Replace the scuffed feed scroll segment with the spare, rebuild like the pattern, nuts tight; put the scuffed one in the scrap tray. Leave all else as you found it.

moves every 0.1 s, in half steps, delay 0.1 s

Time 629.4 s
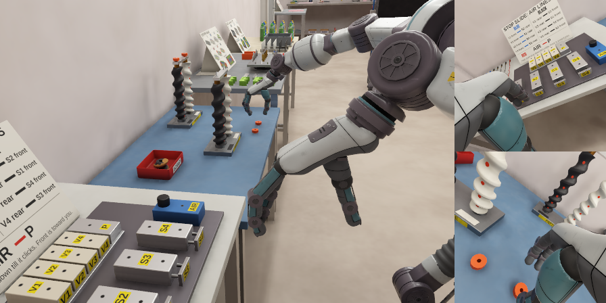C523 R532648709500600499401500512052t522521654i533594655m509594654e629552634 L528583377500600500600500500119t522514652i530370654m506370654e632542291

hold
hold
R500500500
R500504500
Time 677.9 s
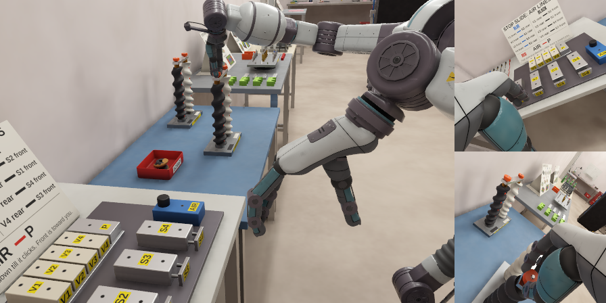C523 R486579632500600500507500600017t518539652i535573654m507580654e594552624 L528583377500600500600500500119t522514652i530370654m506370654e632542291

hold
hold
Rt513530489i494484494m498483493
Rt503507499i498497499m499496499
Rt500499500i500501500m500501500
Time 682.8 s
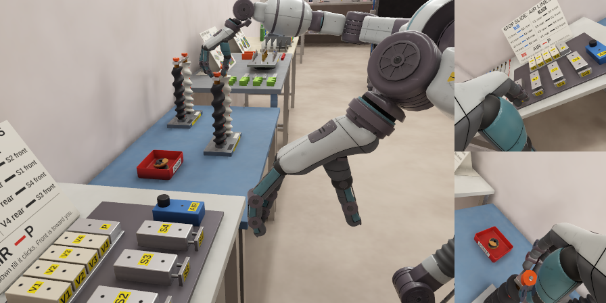C523 R486579632500600500401500486025t522533654i534578655m509580655e623545634 L528583377500600500600500500119t522514652i530370654m506370654e632542291

Rt500508498i499495498m499495498
Rt502526492i498488496m499488495
Rt504542484i496481493m498482491
Rt506546480i496477491m499480490
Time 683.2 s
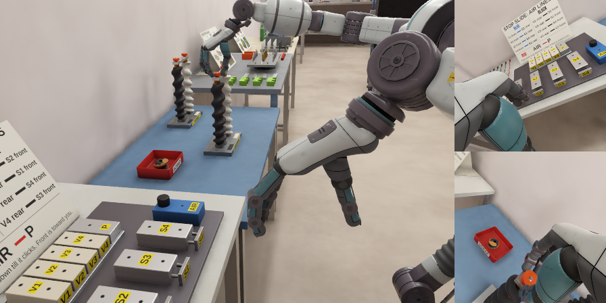C523 R486579632500600500401500486021t522535653i534576655m509577654e623545634 L528583377500600500600500500119t522514652i530370654m506370654e632542291

Rt505545480i495475490m499480490
hold
Rt505542482i495475490m499481491
hold
Rt505544480i497474489m499479490
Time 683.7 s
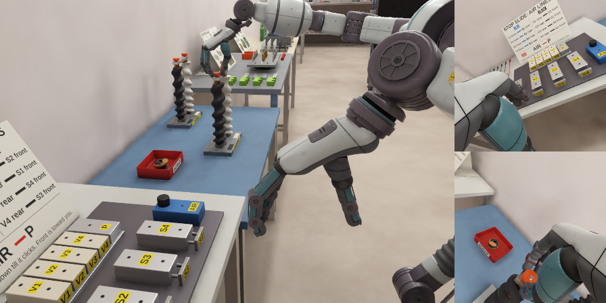C523 R487579632499600500401499486020t522536653i533577655m509576654e623545634 L528583377500600500600500500119t522514652i530370654m506370654e632542291

R498500499501504498500
R498500499501520498500i496474489m499480490
R499500497501538498500
R498500496501558498500
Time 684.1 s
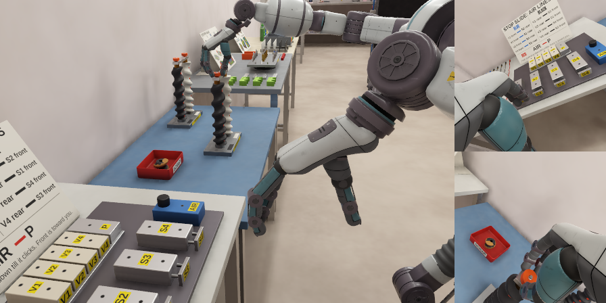C523 R487579632500600500400500500019t520537653i536576655m509576654e624544634 L528583377500600500600500500119t522514652i530370654m506370654e632542291

R497500498501572498500
R497500501503580499500t511544480i494477490e485500498
R496498502503580499500t516544481i495480492m498477490
R498498503503572499500t521544481m497475489
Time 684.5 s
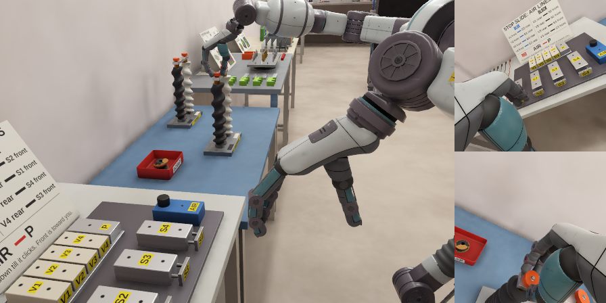C523 R486579631500600500414500551017t506538651i534571653m511580655e622544633 L528583377500600500600500500119t522514652i530370654m506370654e632542291

R500498504501560498500
R502498504501538498500t528544481i495484493m496471485
Rt531544481m496469484
R505498507i497487494m497467483
